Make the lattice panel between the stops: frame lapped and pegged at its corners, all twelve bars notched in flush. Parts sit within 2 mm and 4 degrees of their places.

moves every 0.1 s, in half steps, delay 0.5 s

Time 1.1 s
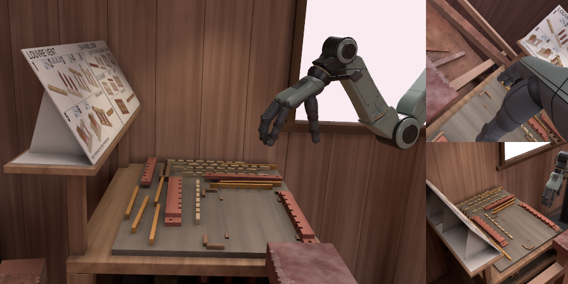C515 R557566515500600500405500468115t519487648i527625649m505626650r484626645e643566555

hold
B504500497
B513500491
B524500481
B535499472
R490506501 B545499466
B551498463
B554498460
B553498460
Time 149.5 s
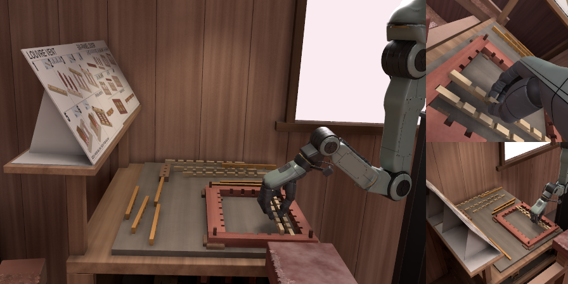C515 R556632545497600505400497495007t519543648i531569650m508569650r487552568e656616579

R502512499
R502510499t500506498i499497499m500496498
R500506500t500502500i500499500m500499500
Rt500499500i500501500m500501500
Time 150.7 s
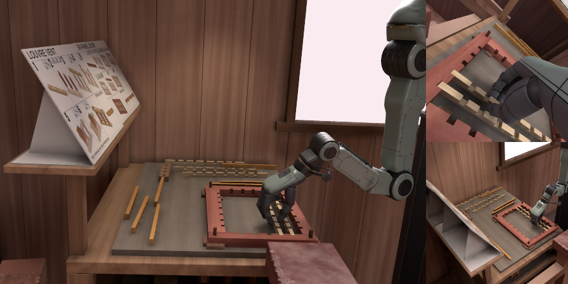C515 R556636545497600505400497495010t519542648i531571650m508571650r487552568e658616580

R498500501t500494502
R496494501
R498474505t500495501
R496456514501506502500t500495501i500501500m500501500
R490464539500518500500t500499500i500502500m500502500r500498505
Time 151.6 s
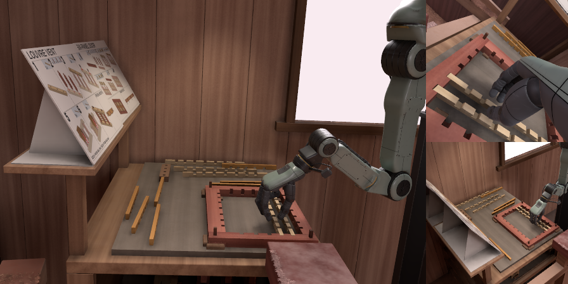C515 R555631546497600505400497496020t519535649i531574650m508574650r487552568e656617579

R478500588500536500500r500500503
R478500588500536500500
R478500588500536500500
R478500588502536499500
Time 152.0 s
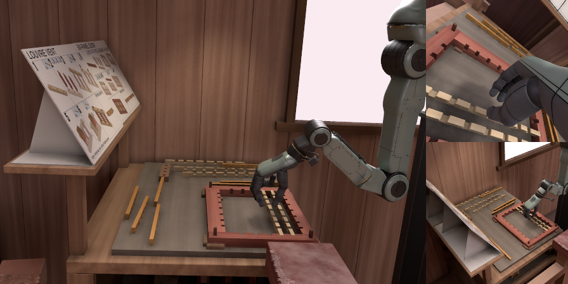C515 R550628563499600504402498520021t519536649i531576650m508576650r487549577e653617577

R478502588503536501500
R476500589501536502500
R477500591500534500500
R479500590500534500500
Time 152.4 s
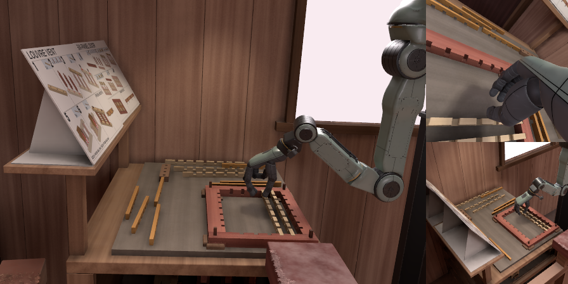C515 R546628580500600503410499543021t519536649i531576650m508576650r487549579e649617577

R478500588503536501500
R478500588503536501500
R478500588501536502500
R478500588501536502500
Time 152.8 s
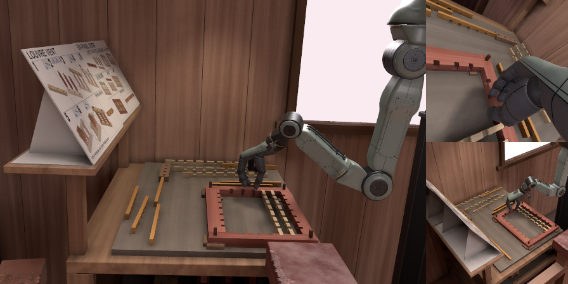C515 R541628600500600502424499565021t519536649i531576650m508576650r487549580e641616578

R477500591500536500500
R477500591500536500500
R478502588503534501500
R480506581503532501500
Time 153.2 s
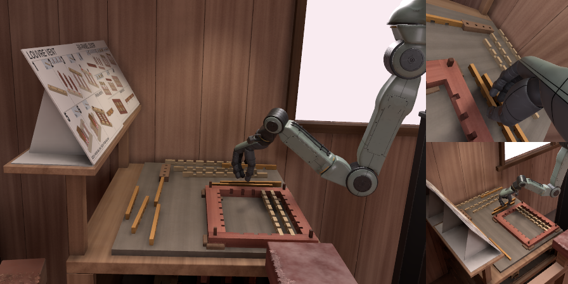C515 R536629620501600501445499583021t519536649i531576650m508576650r487549580e630614581

R483510572501530502500
R486516551501522502500
R492518532503512501500
R496512514503506501500
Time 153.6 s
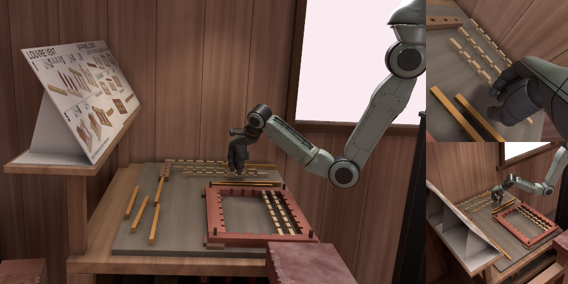C515 R530629642500600500472500596021t519536649i531576650m508576650r487549580e615609589

hold
hold
R499514498
R497528499
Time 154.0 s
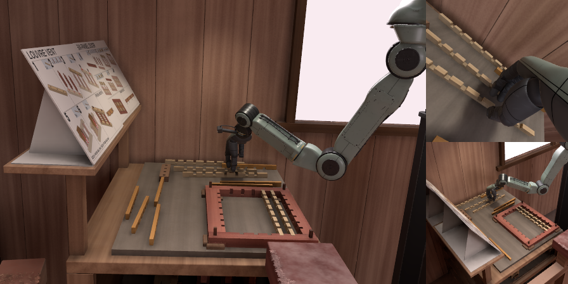C515 R527632653500600499488500599021t519536649i531576650m508576650r487549580e610606594

R497530499499500498500
R500522500
R500512500
R500504500
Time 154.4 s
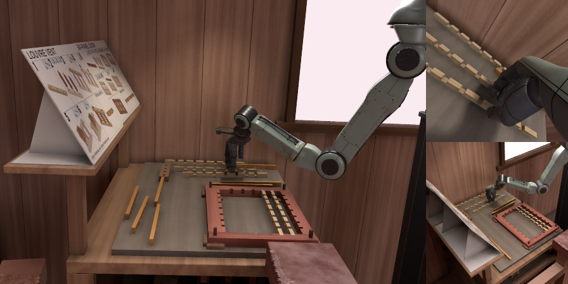C515 R527633654499600500490499599021t519536649i531576650m508576650r487549580e609606594

hold
Rt500503500i500498500m500497500
Rt500507500i500495500m500494500
Ri500495500
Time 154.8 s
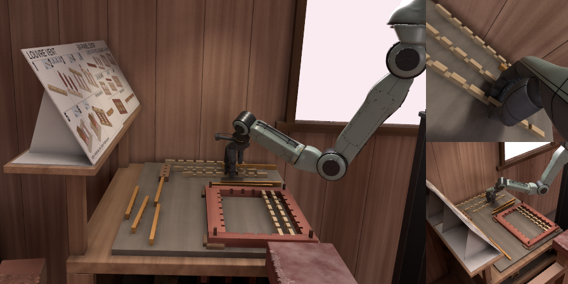C515 R527639654500600500490500600021t519536649i531576650m508576650r487549580e610607594

Rt500506500i500494500m500494500
Rt500506500i500494500m500494500
Rt500501499i500494500m500499499
Rt500505498i499498499m500498498
Rt501510496i499498498m500496497r500500497
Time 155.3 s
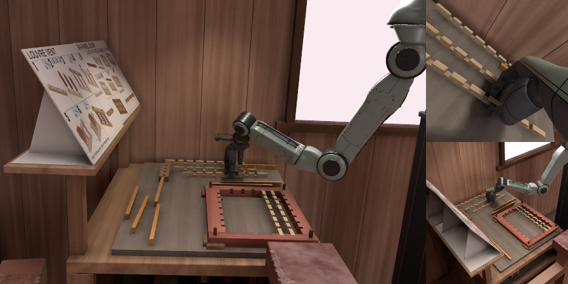C515 R527639654500600500490500599016t519539649i531574650m508573650r487549580e610607594

R499496498t501514496i499497498m500495498r500500496
R501472497500498500500
R502444493500494500500t501511497i499495498r500500497
R507432472500486500500i499494498m499494498r500500497
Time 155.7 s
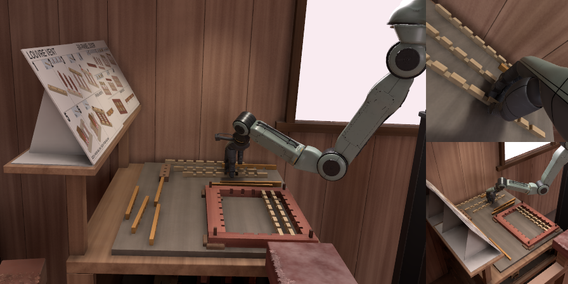C515 R527639654500600500490500599008t519541650i532568651m508569651r487549580e610607594

R510434450500476500500r500500497
R514454436500470500500r500501497
R516474431500466500500r500501497
R515490429499464498500
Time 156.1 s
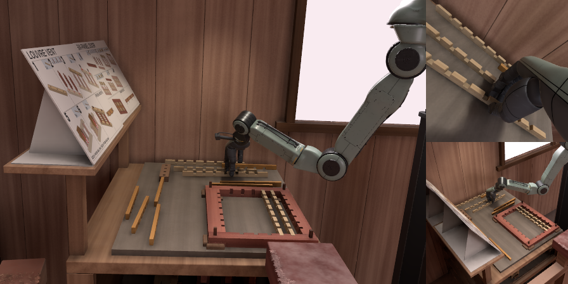C515 R527636654500600500489500599007t520544649i531570650m509569650r487549576e610606594

R513498430499464498500r500501497
R513502430497466499500
R515502429498466501500
R515500429498464501500r500501498
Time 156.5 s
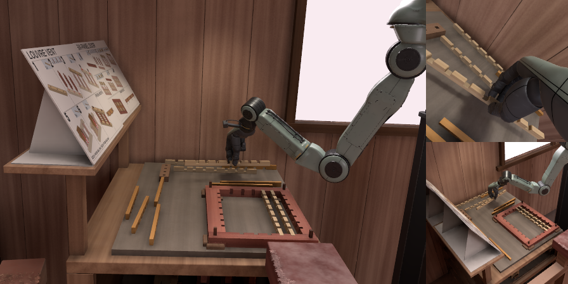C515 R529622642499600501470499595007t520544649i531569650m508569650r487549572e614609589

R515500429498464501500
R515500429500464500500
R513502430499466498500
R513502430497466499500
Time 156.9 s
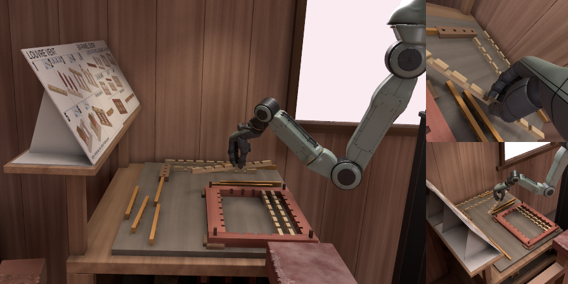C515 R533621627500600501446499584007t520544649i531569650m508569650r487551569e623613584

R515500429497464499500
R516500431498464501500
R514500431498466501500
R513500430497466499500
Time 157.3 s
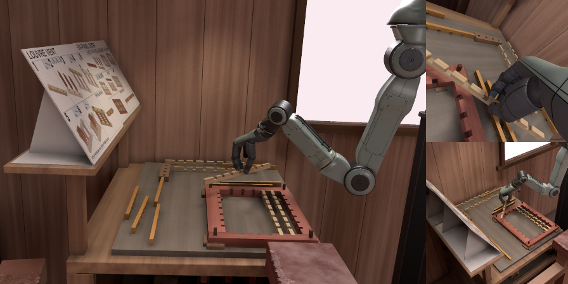C515 R536621613499600501427499568007t520544649i531569650m508569650r487551567e630614581

R515502429497464499500
R513502430498464501500
R513504430498466501500
R515510433499466498500
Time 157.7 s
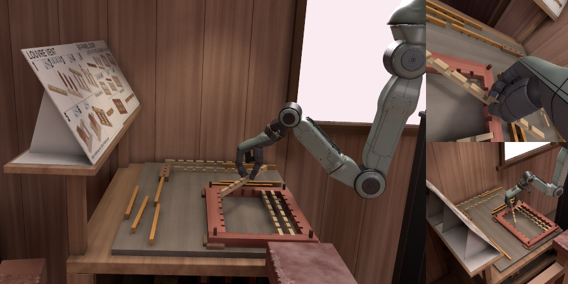C515 R540622595499600501410499543007t520544649i531569650m508569650r487551567e639616578

R513516440499470498500
R508522457498478501500
R506526475498488501500
R502516489498494501500
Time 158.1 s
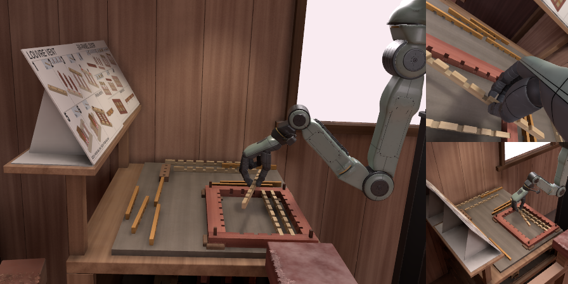C515 R543622579499600501401499517007t520544649i531569650m508569650r487551567e643616577

hold
hold
R502514499501498504500
R504524499503496509500
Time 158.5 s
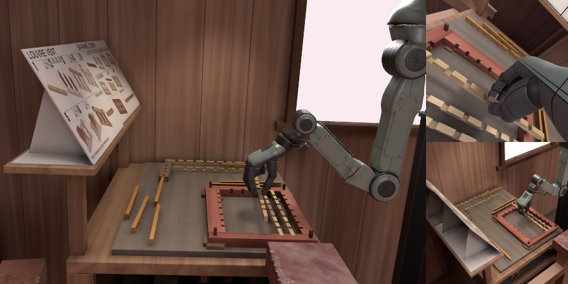C515 R546625569500600501400500498007t520544649i531569650m508569650r487551567e647617577

R502520499
R500514500
R498512501501500502500
R500510500
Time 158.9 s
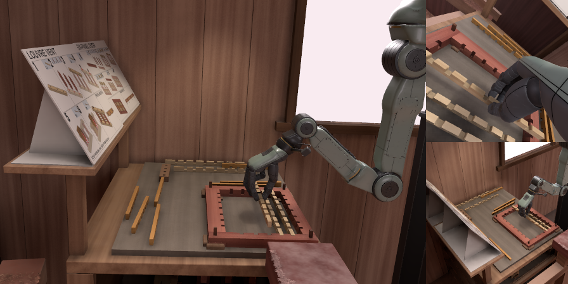C515 R546627567499600500400499495007t520544649i531569650m508569650r487551567e650617577

R502506499
hold
hold
hold
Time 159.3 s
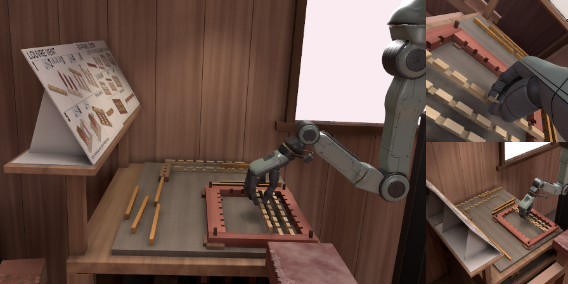C515 R546632567495600502400495494007t520544649i531569650m508569650r487551567e655617577

R500504500
R500510500
R500512500
R500512500
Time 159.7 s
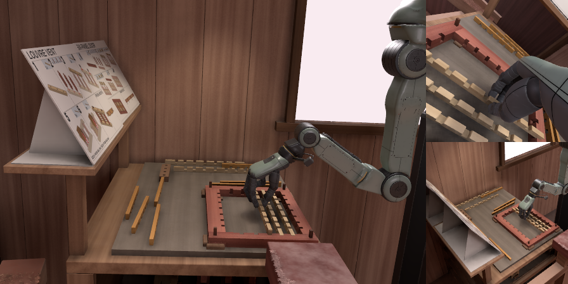C515 R546633567495600502400495494007t520543649i531569650m508569650r487551567e655617577

R500512500
R500510500t501508498i499496499m500496498
Rt500503499i500499499m500499499
Rt500499500i500501500m500501500
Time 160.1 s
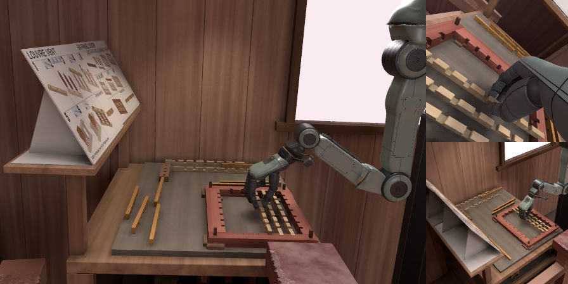C515 R546634567495600502400495494007t520543649i531569650m508569650r487551567e656617577

hold
Rt500499500i500501500m500501500
Ri500501500m500501500
Rt500497500i500503500m500503500
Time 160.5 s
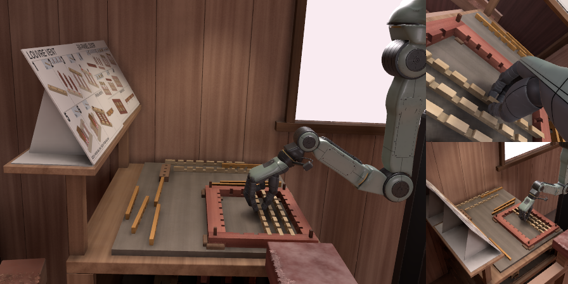C515 R546637567495600502400495494007t520543649i531569650m508569650r487551567e657616577

Rt500496500i500504500m500504500
Ri500502500r500500501
Rt500497500i500501500
Rt500497500
R498500501t500496500
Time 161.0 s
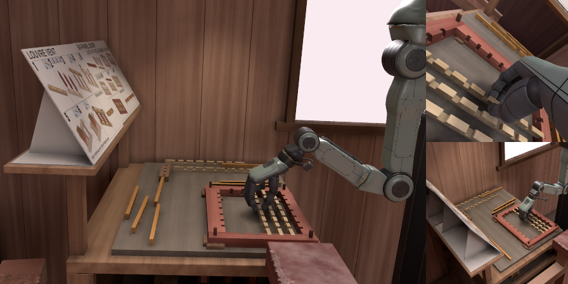C515 R546637567495600502400495494011t519541649i531571650m508571650r487551567e657616577

R496494501
R496470501
R496448508500504500500t500496501i500502500m500502500r500499503
R491460535499516498500t500499500r500498506
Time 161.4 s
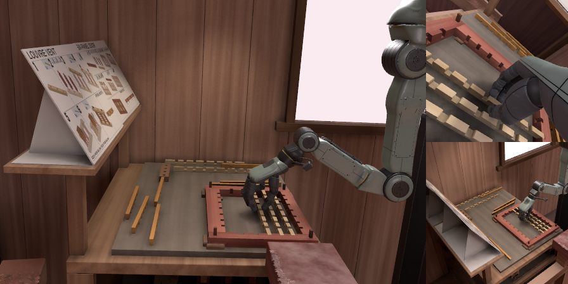C515 R546637567495600502400495494016t519540648i531574650m508575650r487551568e657616577

R483484565499530498500r500499506
R476498578499536498500t500501500i499500500r500499507
R477500580499536498500t500501500m500499499r500499506
R478500582502536499500
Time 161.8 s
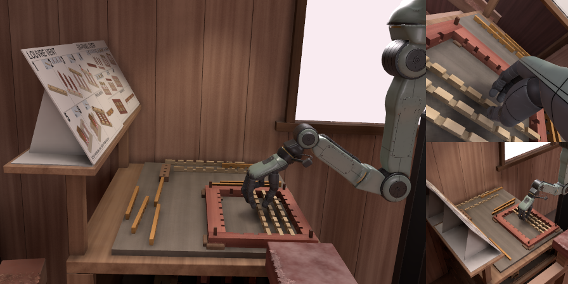C515 R545631568494600502400495495020t519536649i531575650m508575650r487551568e653617577

R478500582502536499500
R477500580500538500500r500500501
R477500580499538498500
R476500583501538497500
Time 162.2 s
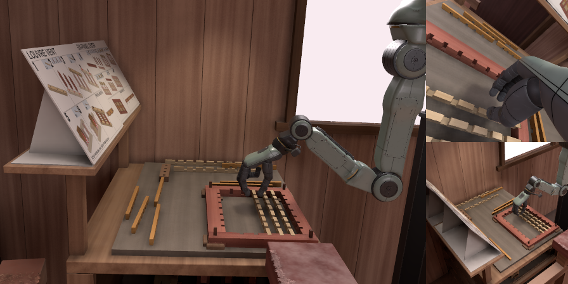C515 R541629581496600502401496516022t519536649i531576650m508576650r487549576e649617577

R475500581502536499500
R477500580500536500500
R477500580500538500500
R477500580502538499500
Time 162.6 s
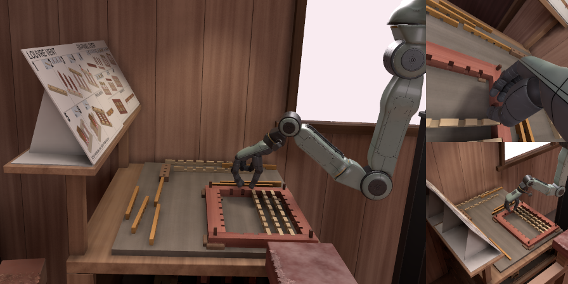C515 R536629599498600502410497543021t519536649i530576650m508575650r487549579e641616578

R478500582502536499500
R478500582500536500500
R477500580500536500500
R477500580500536500500
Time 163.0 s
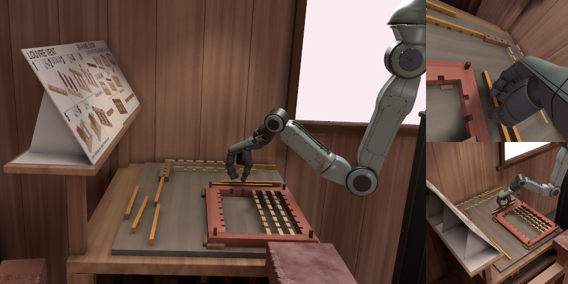C515 R531629617499600501425499567021t519536649i530576650m508575650r487549579e631615582

R477500580501538502500
R477500580503538501500
R477502580502536499500
R478506577500534500500
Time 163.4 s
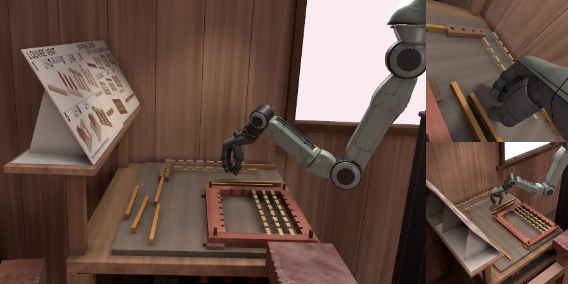C515 R525629637500600500450500587021t519536649i530576650m508575650r487549580e617610589

R480510571501532502500
R486516551501524502500
R492518530500514500500
R496512512502506499500
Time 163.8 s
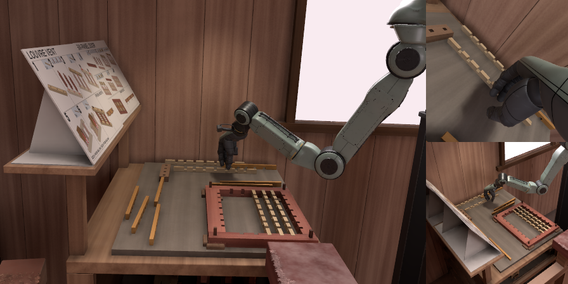C515 R521629653500600500473500596021t519536649i530576650m508575650r487549580e608606594

R497504503
hold
hold
R499514498
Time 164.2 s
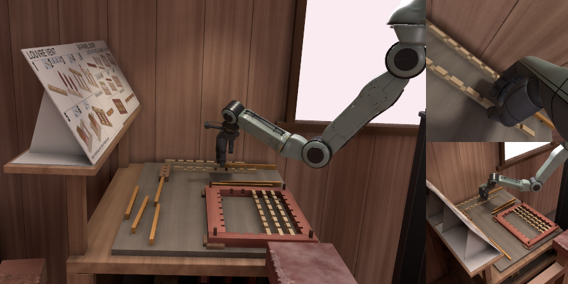C515 R517632667500600499494501600021t519536649i530576650m508575650r487549580e598599601

R499526498
R501528497
R500522500
R500514500
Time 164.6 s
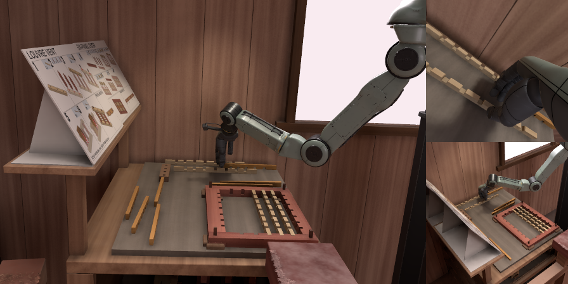C515 R516633668500600500496500600021t519536649i530576650m508575650r487549580e597598602

hold
hold
Rt500502500i500498500m500499500
Rt500505500i500495500m500496500
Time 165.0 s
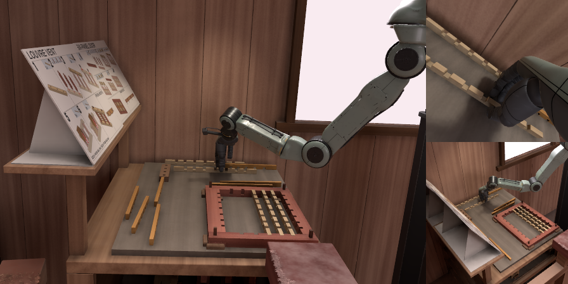C515 R516638667500600500495500600021t519536649i530576650m508575650r487549580e598598602

Rt500505500i500495500m500496500
Rt500505500i500495500m500495500
Rt500505500i500495500m500495500
Ri500494500m500495500
Rt500501500i500498500m499500500
